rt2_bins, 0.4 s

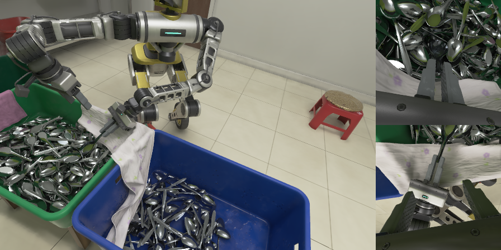R 408 -393 648, -15 35 -92, -73 -67 -14, 70. L 384 -334 478, 14 -77 -63, -87 -40 30, 10. Camera 1022 -289 1078, -68 33 -66, 32 94 13

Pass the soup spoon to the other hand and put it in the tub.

0 128 128 128 128 128 128 94 128 128 127 128 129 128 255
